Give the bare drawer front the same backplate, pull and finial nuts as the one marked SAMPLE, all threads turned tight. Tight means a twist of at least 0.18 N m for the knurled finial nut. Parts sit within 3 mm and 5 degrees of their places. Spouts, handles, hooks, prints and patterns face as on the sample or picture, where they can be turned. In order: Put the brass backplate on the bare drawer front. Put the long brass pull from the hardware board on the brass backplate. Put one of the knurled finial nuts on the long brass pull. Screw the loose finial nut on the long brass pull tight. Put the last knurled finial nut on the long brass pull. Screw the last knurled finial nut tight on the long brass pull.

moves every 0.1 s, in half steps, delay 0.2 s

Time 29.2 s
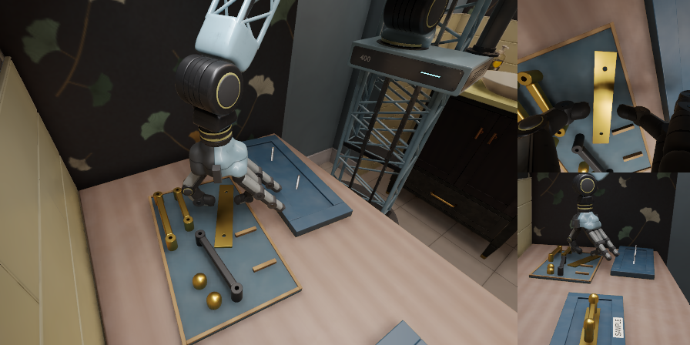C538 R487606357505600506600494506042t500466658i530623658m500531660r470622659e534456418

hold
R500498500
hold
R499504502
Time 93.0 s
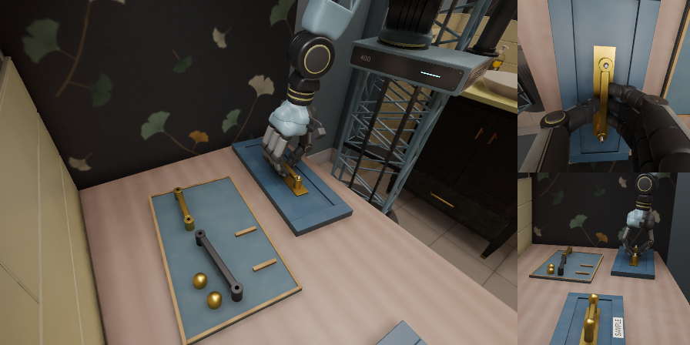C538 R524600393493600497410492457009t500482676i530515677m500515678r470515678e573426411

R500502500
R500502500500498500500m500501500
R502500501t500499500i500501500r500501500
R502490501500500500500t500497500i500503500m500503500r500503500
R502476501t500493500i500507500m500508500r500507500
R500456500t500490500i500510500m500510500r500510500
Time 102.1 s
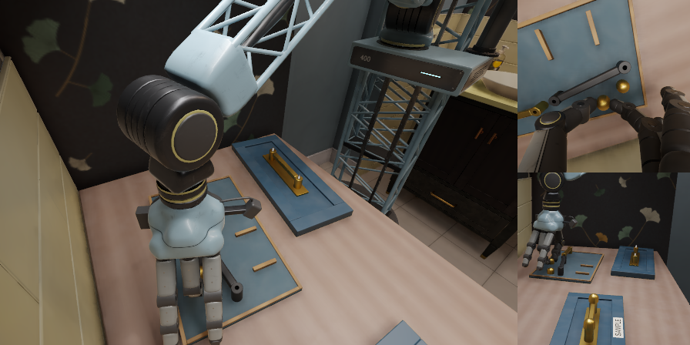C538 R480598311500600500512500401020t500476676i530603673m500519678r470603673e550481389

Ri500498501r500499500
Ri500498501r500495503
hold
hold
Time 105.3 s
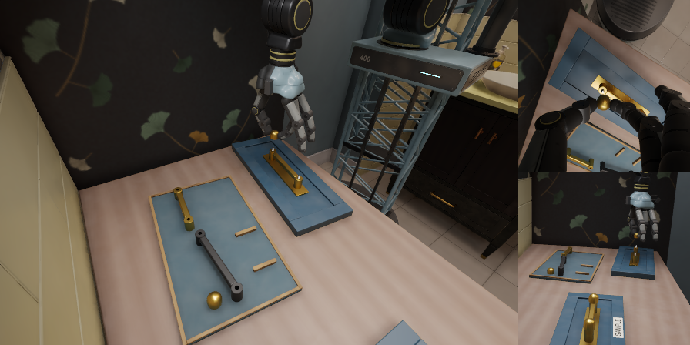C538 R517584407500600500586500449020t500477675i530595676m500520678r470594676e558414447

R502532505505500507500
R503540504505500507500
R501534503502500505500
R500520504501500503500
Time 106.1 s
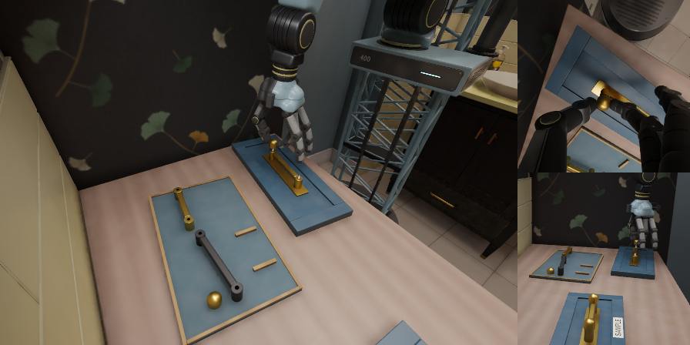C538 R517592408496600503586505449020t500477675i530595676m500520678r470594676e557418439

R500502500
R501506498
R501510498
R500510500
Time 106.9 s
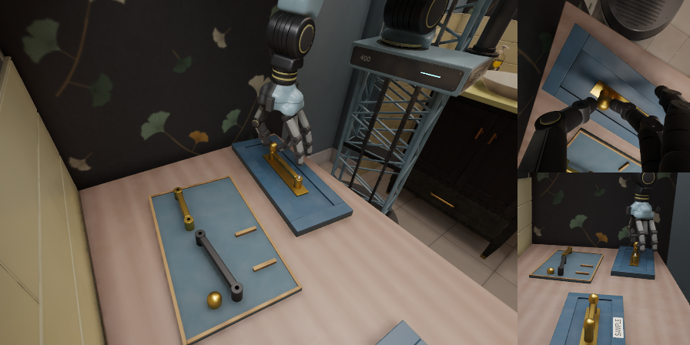C538 R517594408497600502586504449020t500477675i530595676m500520678r470594676e555420439

hold
hold
hold
R500500500
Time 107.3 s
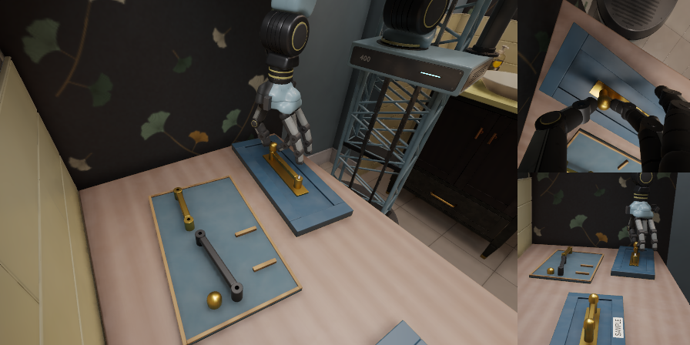C538 R517594408500600500586500449020t500477675i530595676m500520678r470594676e552420443

R500502500
hold
hold
R500502500500516500500
R500502500500536500500
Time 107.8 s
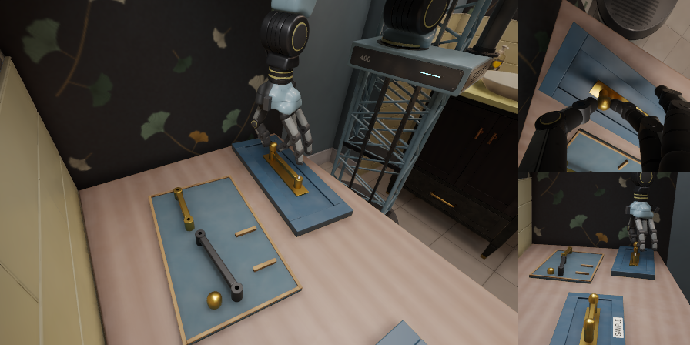C538 R517594408500600500586500449020t500477675i530595676m500520678r470594676e552420443

R502502501500566500500
R503502499500592500500
R503502499500608500500
R501500498501610498500
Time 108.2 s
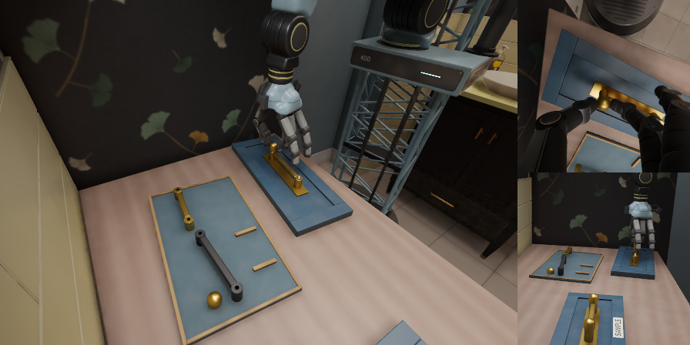C538 R517594408500600500565500424019t500477675i530595676m500520678r470594676e555420439

R501500498501610498500e533502450
R503502499500610500500
R503502499502612501500
R503502499502610501500
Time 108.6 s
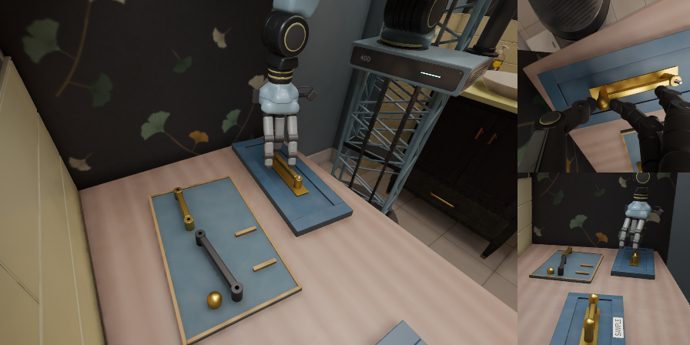C538 R517594408500600500494500400020t500477675i530595676m500520678r470594676e561420430

R501502498500610500500
R501502498500610500500
R501502498500610500500
R502502496500610500500
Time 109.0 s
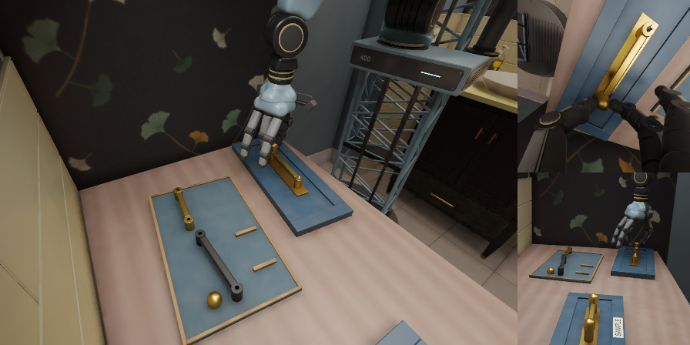C538 R517594408500600500426500433020t500477675i530595676m500520678r470594676e567422421

R502500496500610500500
R501502498500612500500e540522446
R499502497500612500500
R499500497500610500500
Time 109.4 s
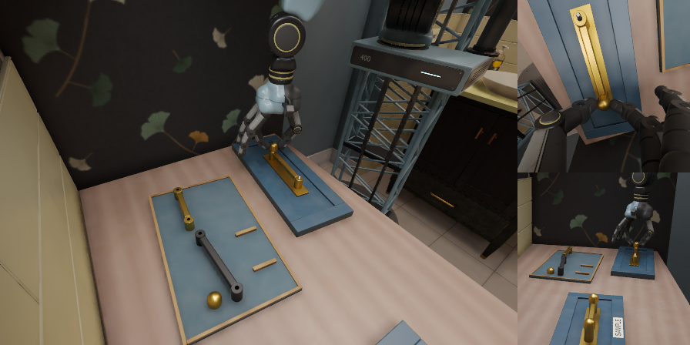C538 R517594408500600500400500504020t500477675i530595676m500520678r470594676e574424412

R498502499500608500500
R498502499502606501500
R498502499502604501500e539532448
R498502499500602500500
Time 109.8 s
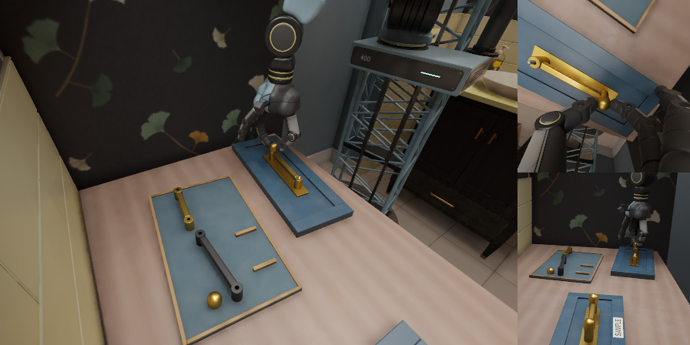C538 R517594408500600499431501573020t500477675i530595676m500520678r470594676e581429403

R497502501500600500500
R497500501500600500500
R497502501502600501500e534536457
R497502501502598501500
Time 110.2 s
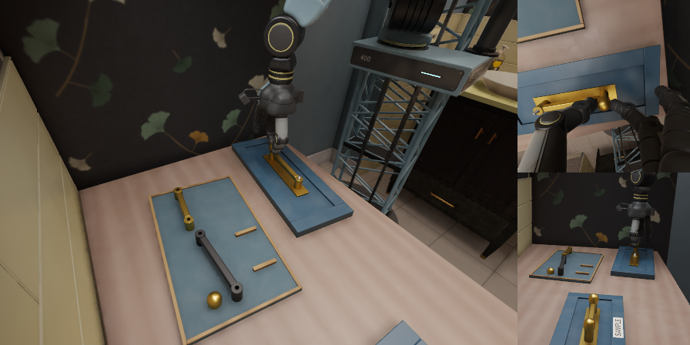C538 R517594408500600500487501599020t500477675i530595676m500520678r470594676e586433396

R497502501500596500500
R496500503500596500500e525534466
R498500504500594500500
R499502502502582501500
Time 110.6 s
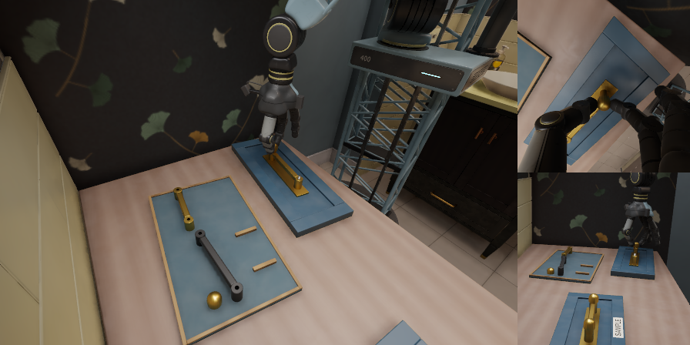C538 R517594408500600500560500580020t500477675i530595676m500520678r470594676e594441387

R501500503500566500500
R499500502500540500500
hold
R502500501500502500500
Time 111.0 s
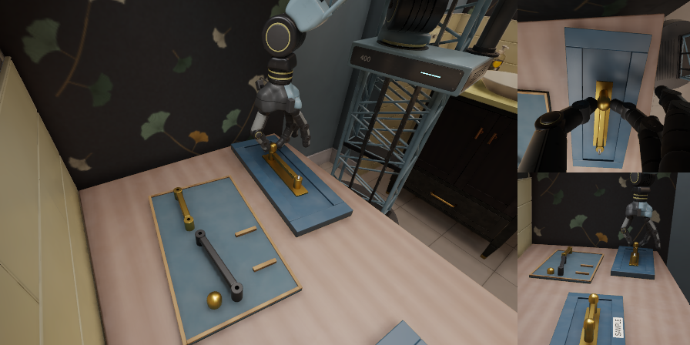C538 R517594408500600500592500538020t500477675i530595676m500520678r470594676e597445383

R501502503500500500500
hold
Rt500504499m500494498
R500500500500498500500t500501500m500499500
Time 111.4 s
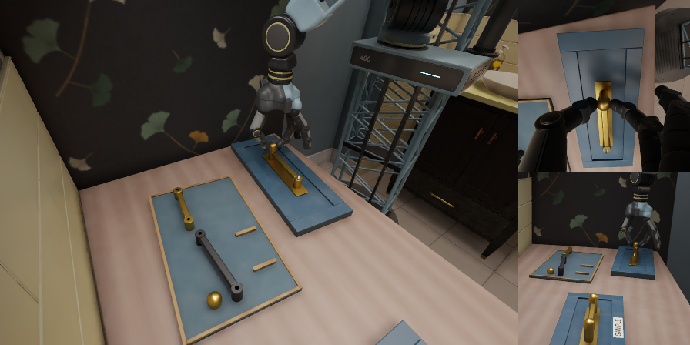C538 R517594408500600500594500535019t500477675i530595676m500520678r470594676e597445383

R500498500t500499500m500501500
R502500501500496500500
R501500503500490500500t500499500m500501500e501502498
R499500502500480500500t500499500
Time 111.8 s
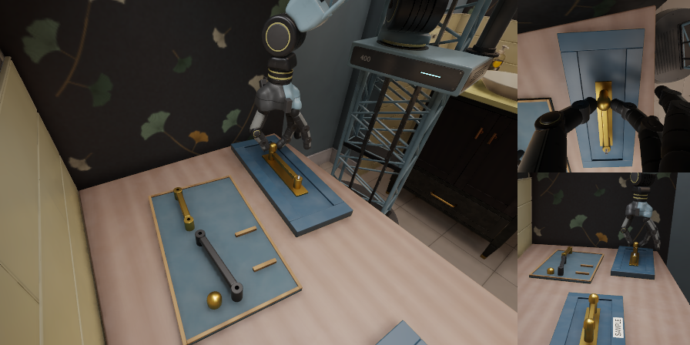C538 R517594408500600500593500536022t500476676i530595676m500522679r470594676e597445384

R500500500500460500500t500496500m500504500
R500500500500434500500
R497500501500416500500
R498498499500408500500t500499500i500514493m500502500r500514493e477474526
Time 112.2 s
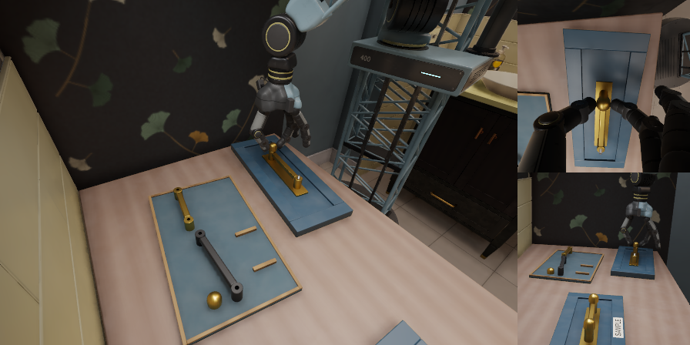C538 R517594408500600500584500554027t500473676i530595676m500524678r470594676e595443385

R498498499500406500500i500517491r500517491
R500500500500404500500i500516490r500517490
R500500500500404500500i500516489r500516489
R498500499500402500500i500512491r500513490
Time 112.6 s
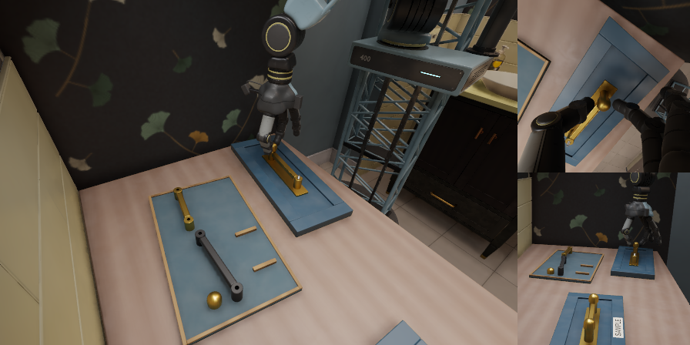C538 R516594408500600500534500594031t500472676i530608669m500526679r470608669e590437391

R501498498500402500500i500509493r500509492e472474535
R501498498500400500500r500505496
R501500498500398500500
R498500499500396500500i500501499r500501499
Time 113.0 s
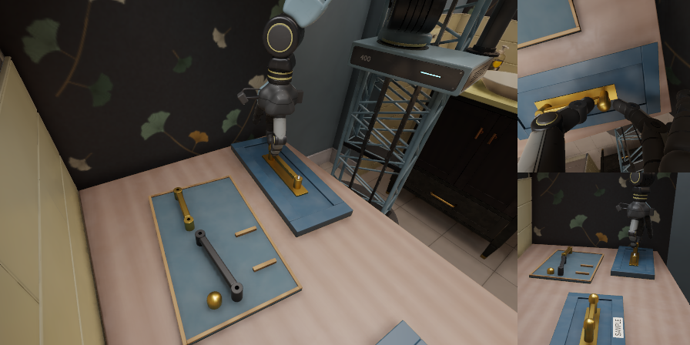C538 R516594408500600500467500594031t500472676i530623659m500526679r470622659e584431399

R500500500500396500500i500501499
R500498500500394500500r500501499e469478542
R502498501501392498500r500505496
R501500498501392498500r500505496
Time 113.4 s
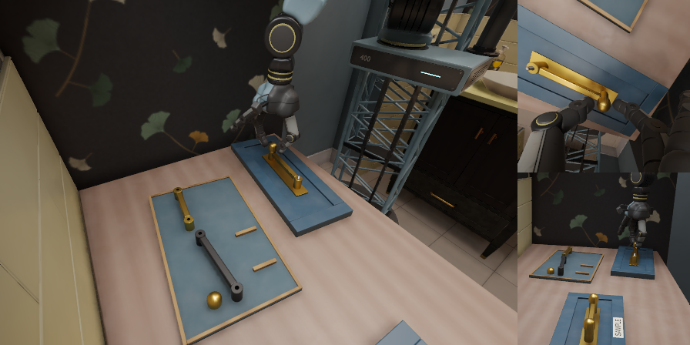C538 R516594407499600500412499547031t500472676i530624657m500526679r470621660e577426408

R501500498498392499500r500502498
R502500501498390499500
R502498501500390500500
R502500501500398500500
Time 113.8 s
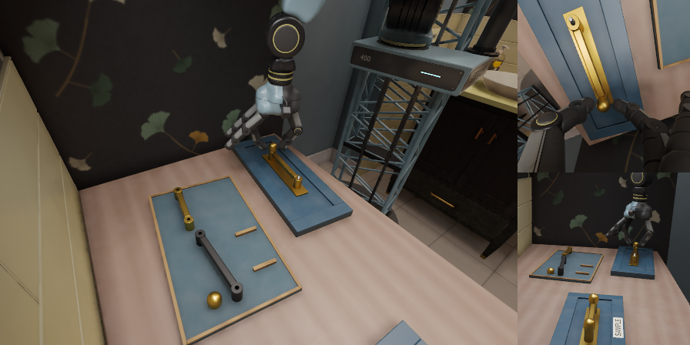C538 R516594407500600500404500473031t500472676i530624657m500526679r470624657e570423418

R500500500500434500500
hold
R500500500500496500500
hold
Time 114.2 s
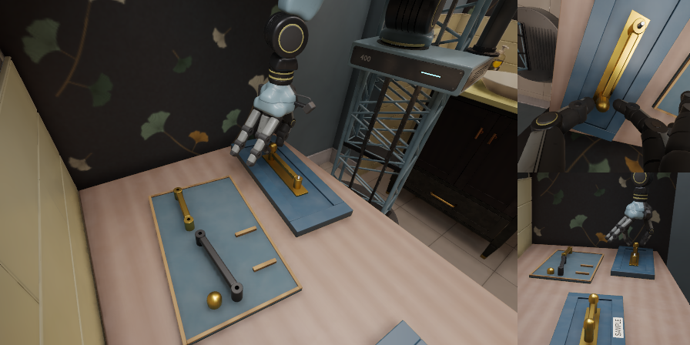C538 R517594408500600500436500424031t500472676i530624657m500526679r470623659e566421423

hold
R502500501500490500500
R502498501500474500500e496500507
R500498500501442498500
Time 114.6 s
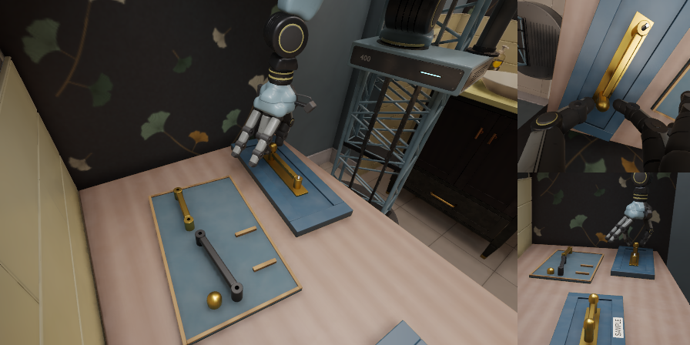C538 R517594407499600500436500423031t500472676i530624657m500526679r470623659e565421423

R500500500501414498500
R500500500500398500500
R502500501498396499500
R502500501498396499500
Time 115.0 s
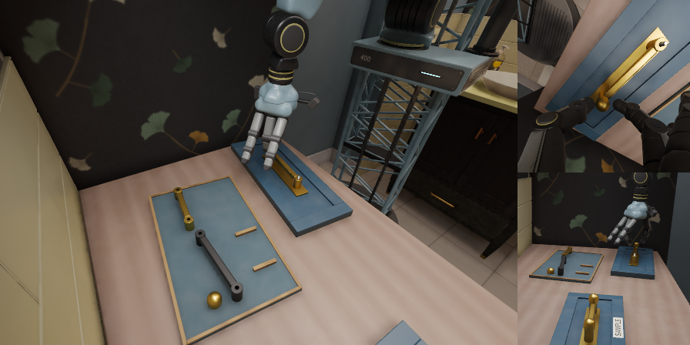C538 R517594407500600501468501405031t500472676i530625657m500526679r470623659e563421427

R499500502500396500500e474498536
R499500502500396500500
R502498501500398500500
R501500503498398499500
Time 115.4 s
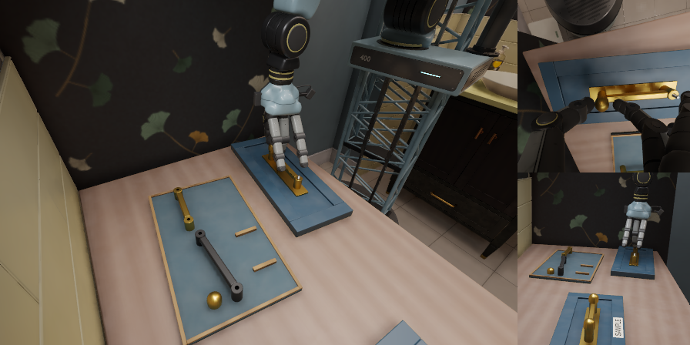C538 R517594408500600500549500413031t500472676i530625657m500526679r470623659e556420437

R499500502498404499500
R500500500500438500500
R501500498500476500500
R501500498500496500500
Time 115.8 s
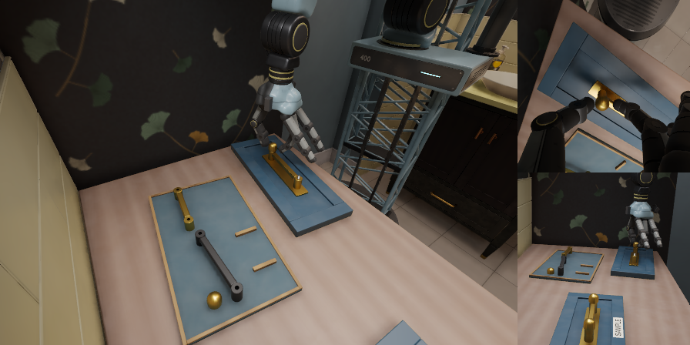C538 R517594408500600500593500464031t500472676i530625657m500526679r470623659e550420444

hold
R499500502
hold
Rt500501500m500497499r500502498
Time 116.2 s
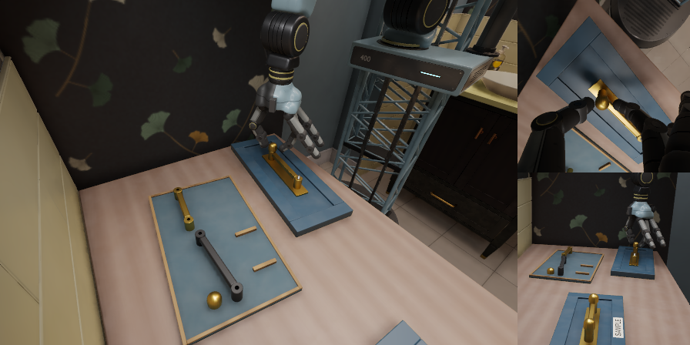C538 R517594408500600500595500469031t500472676i530625657m500526679r470623659e550420445

R499500502500502500500t500505500m500494499
R498500504
R498500504500502500500t500505500m500495500
R499500502500504500500t500499500m500496500
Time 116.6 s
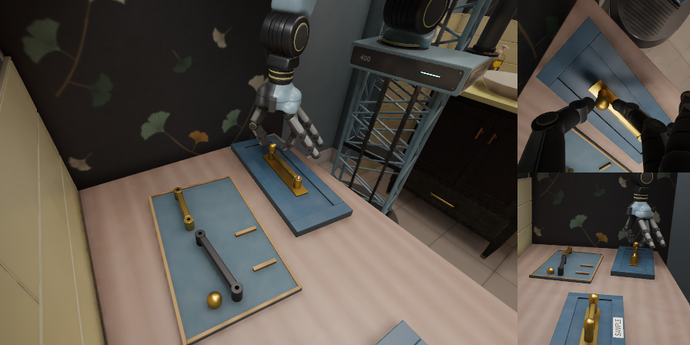C538 R517594408500600500595500468026t500474676i530625657m500523678r470622659e550420445

R500500500500516500500t500501499m500498499
R501500498500532500500t500506498i500496503m500492497r500500499e514498482
R501500498500564500500t500511497i500493506m500486495r500496503
R501500498500594500500t500511496i500492506m500484494r500493506
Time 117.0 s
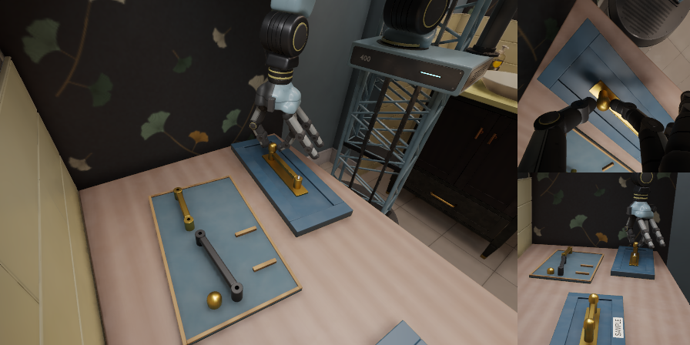C538 R517594408500600500592500461022t500475676i530624657m500520678r470622660e551420443

R501498498500610500500t500511496i500492506m500484494r500494505
R499500497500612500500i500492506r500495503
R499500497500610500500i500492505r500496503
R498498499500610500500i500492505r500498501
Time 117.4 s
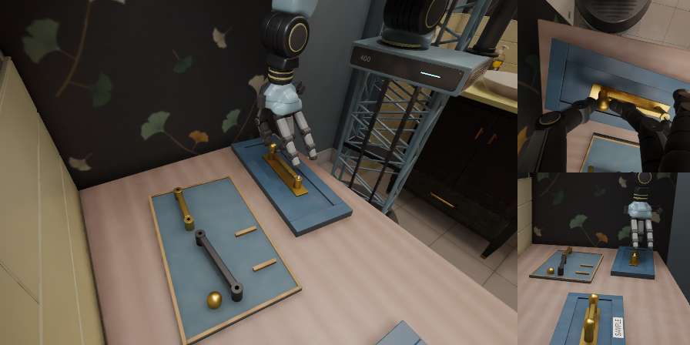C538 R517594408500600500549500413019t500477675i530615665m500519677r470613667e556420436

R498498499500612500500i500492505r500501500e535504451
R498500499500612500500i500492505
R498500499502612501500i500492505r500498501
R498500499502610501500i500492504r500499501
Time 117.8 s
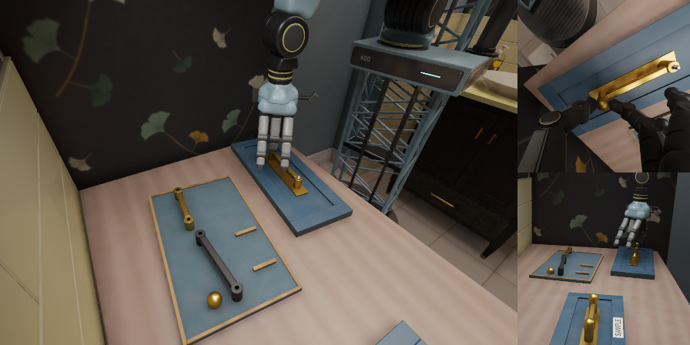C538 R516594408500600499473499404019t500477675i530605671m500519677r470609670e563421427

R500500500500610500500
R500500500500610500500
R499500502500612500500i500498501
R500500500500612500500
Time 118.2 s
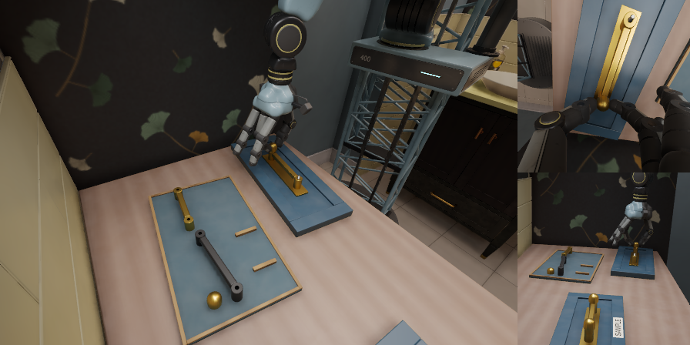C538 R516594408500600500418500443019t500477675i530597675m500519677r470605672e568422420

R500500500500612500500e539520448
R500500500500610500500
R500500500500608500500
R499498502500608500500
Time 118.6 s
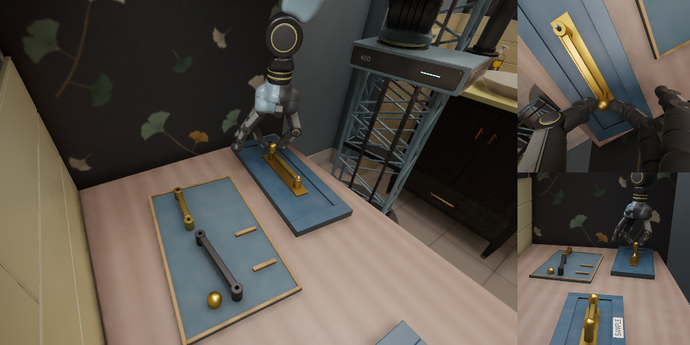C538 R516594408500600500404500528019t500477675i530595676m500519677r470606672e577426408

R501500503500606500500
R502500501502602501500e540530451
R502500501502600501500
R502500501500598500500
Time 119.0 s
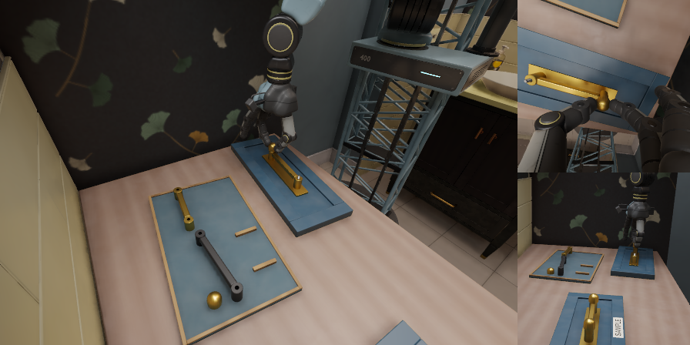C538 R516594408500600499449500586019t500477675i530595676m500519677r470606672e584431399

R502500501500596500500
R502500501500596500500e532532461
R502500501500596500500
R503500499500596500500
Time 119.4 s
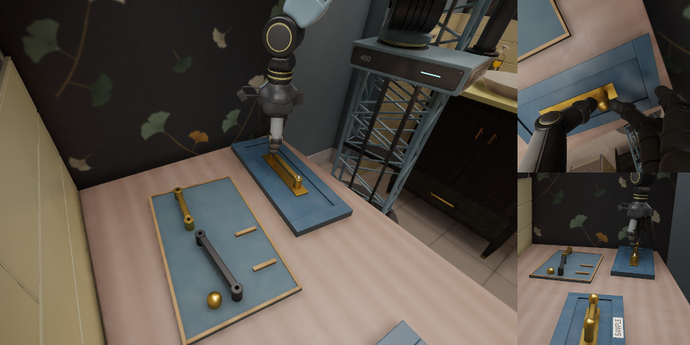C538 R516594408500600500516500599019t500477675i530595676m500519677r470606672e590437391

R502500501500594500500e528530469
R503500499500584500500
R503500499500570500500
R502498501500546500500
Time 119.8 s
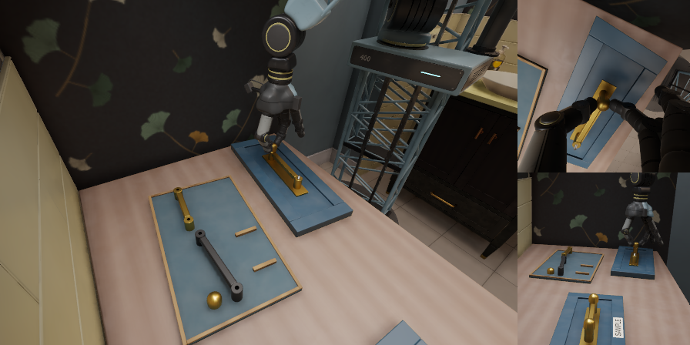C538 R517594408500600500574500568019t500477675i530595676m500519677r470606672e595443385

hold
hold
R500500500
hold
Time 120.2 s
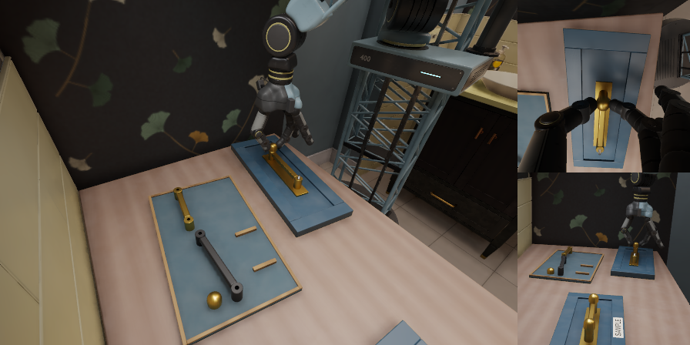C538 R517594408500600500589500545019t500477675i530595676m500519677r470606672e597445384

Rt500507498m500490497r500501499
Rt500502499m500497499r500501500
Rt500499500m500501500r500501500
R502500501500498500500
R500500500500492500500t500499500m500501500
R500500500500480500500t500499500e499498502
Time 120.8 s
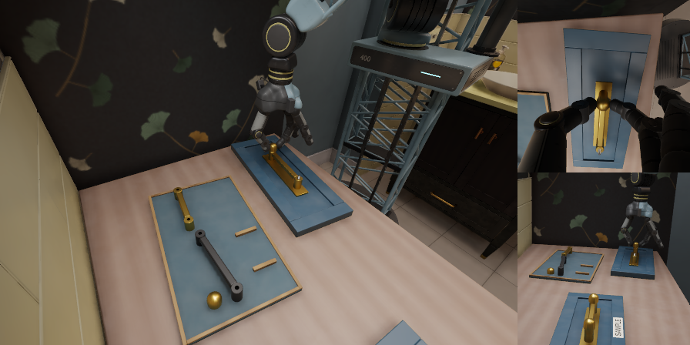C538 R517594408500600500589500546022t500475675i530595676m500520678r470606671e597445384

R500500500500464500500t500497500m500503500
R499500502500440500500t500497500m500503500
R499498502500420500500t500497500
R497498501500408500500t500499500i500511494m500503500r500508495e476472528
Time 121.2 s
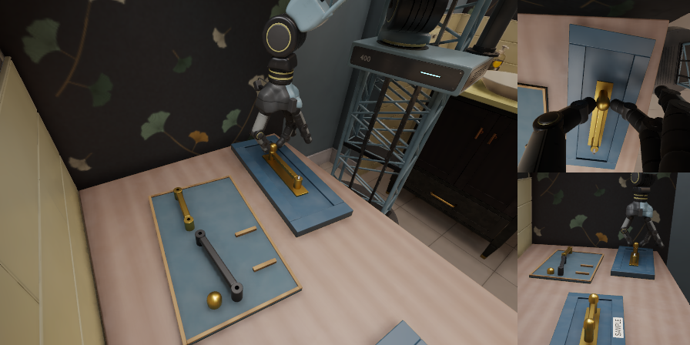C538 R517594408500600500579500561026t500473676i530595676m500522678r470605672e595443386

R498500499500406500500i500519490r500507495
R498500499500406500500i500520488r500513490
R500500500500404500500i500515490m500501500r500510493
R500498500500404500500i500510492r500509493e472474535
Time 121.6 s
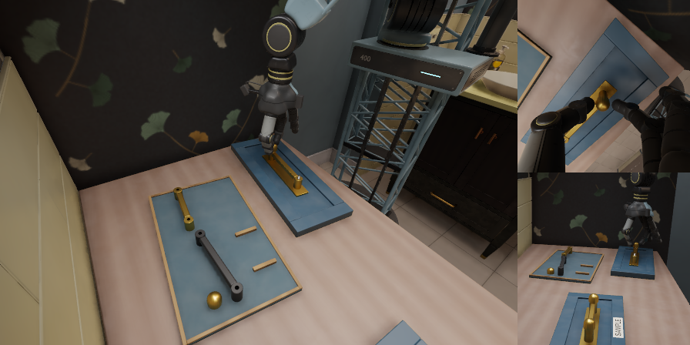C538 R517595408500600500527500596030t500472676i530610669m500525678r470609670e590437392

R500500500500404500500i500510492r500505496
R498500499501402498500r500507494
R498500499501400498500r500507494
R498498499498424499500
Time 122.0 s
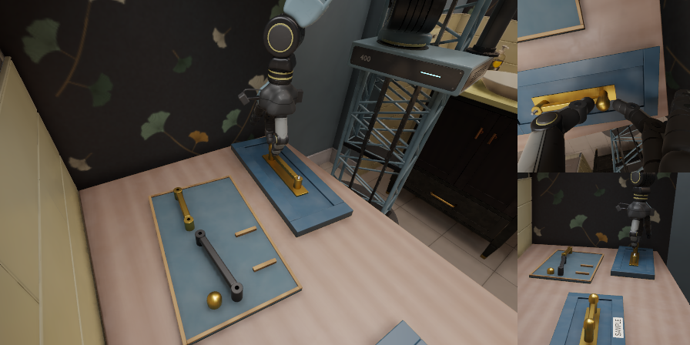C538 R516595408500600500460500592031t500472676i530622659m500526678r470618663e584431399

R501498498498462499500e490490515
R502498501500490500500
hold
R500500500
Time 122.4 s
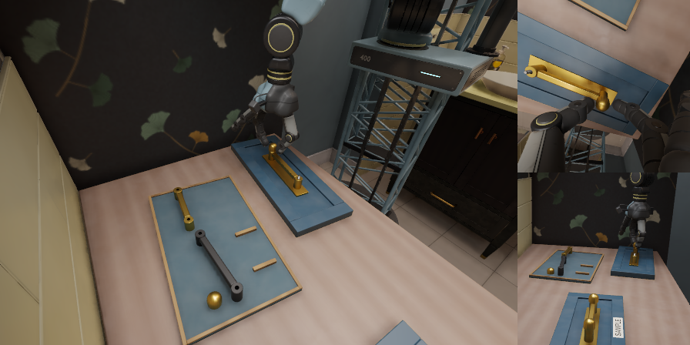C538 R516594408500600500425500566031t500472676i530624657m500526678r470624657e581429403

R499500502500498500500
R500500500500488500500
R501500498500470500500
R500500500500438500500
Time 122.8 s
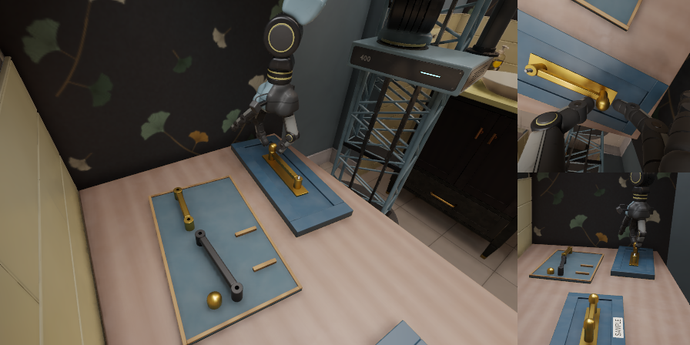C538 R516594408500600500424500565031t500472676i530624657m500526678r470624657e581429403

R500500500500410500500
R500500500498396499500
R500498500498394499500
R500498500500394500500e469486542
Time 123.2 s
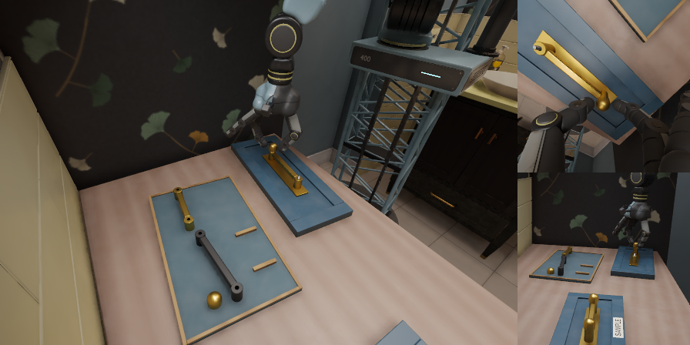C538 R516594408500600500403499522031t500472676i530624657m500526678r470624657e575425411

R500500500500394500500
R501500498500394500500
R500500500500394500500
R502498501500394500500
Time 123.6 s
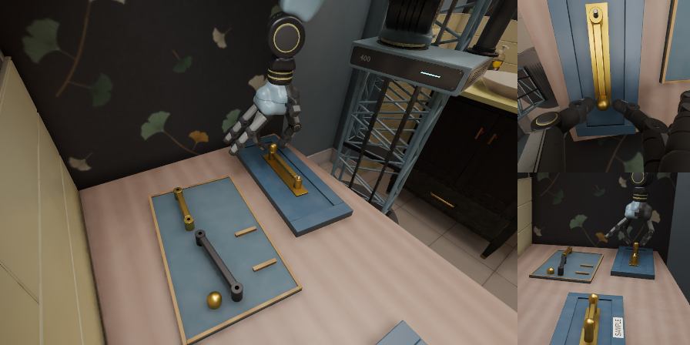C538 R516594408500600500414500450031t500472676i530624657m500526678r470624657e568422420

R502500501501394498500
R501500503501394498500e471494537
R499500502500394500500
R502500501498394499500
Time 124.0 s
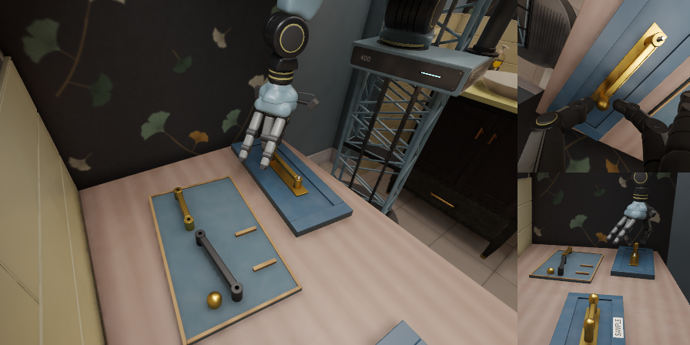C538 R517594408500600500472500404031t500472676i530624657m500526678r470624657e562421428

R502500501498404499500
R499500502500440500500
R500500500500478500500
hold
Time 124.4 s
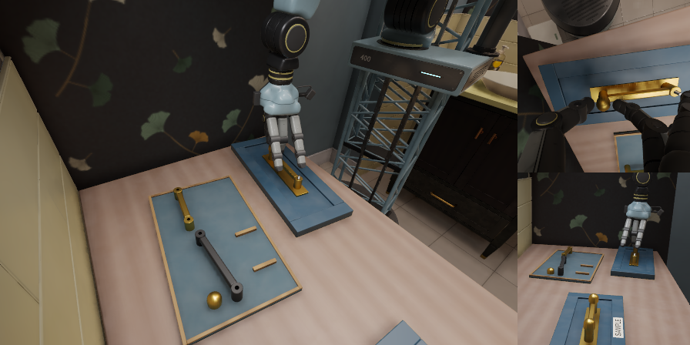C538 R517594408500600500541500409031t500472676i530624657m500526678r470624657e557420435

hold
hold
R500498500500500500500
Rt500501500m500499500
